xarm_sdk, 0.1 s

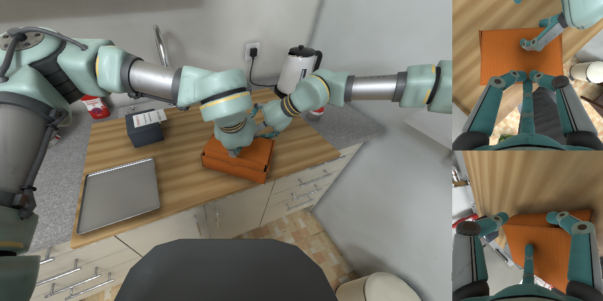R 581 -94 117, 31 52 -79, -86 -20 -47, 75, tips 0 -44 146, 38 22 147, -40 27 147. L 464 -40 169, 45 -18 -88, 8 -97 24, 5, tips 0 12 147, 8 -5 147, -9 -5 147. Base. Head 0 47. Camera 105 -1 526, 68 0 -73, 0 -100 0
right.set_servo_cartesian([581.3, -93.8, 116.8, -149.4, 22.7, -64.1])
right.set_gripper_position(450)
right.move_thumb(0.0, -44.4, 146.2)
right.move_index(37.9, 21.7, 146.5)
right.move_middle(-40.4, 27.1, 146.8)
left.set_servo_cartesian([464.2, -39.8, 169.0, 164.6, -24.7, 11.3])
left.set_gripper_position(29)
left.move_thumb(0.0, 11.5, 147.3)
left.move_index(8.3, -5.4, 146.7)
left.move_middle(-8.7, -4.7, 146.8)
base.move(0.0, 0.0, 0.0)
head.move(0.0, 46.9)

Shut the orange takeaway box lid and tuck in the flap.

right.set_servo_cartesian([582.6, -94.6, 116.7, -149.5, 22.5, -64.0])
right.set_gripper_position(457)
right.move_thumb(0.0, -44.9, 146.3)
right.move_index(37.3, 22.0, 146.5)
right.move_middle(-39.9, 29.7, 146.9)
left.set_servo_cartesian([489.6, -36.3, 147.7, 165.6, -23.4, 10.8])
left.set_gripper_position(28)
left.move_thumb(0.0, 10.4, 146.9)
left.move_index(7.8, -5.8, 146.5)
left.move_middle(-8.3, -4.8, 146.8)
head.move(-0.2, 46.9)
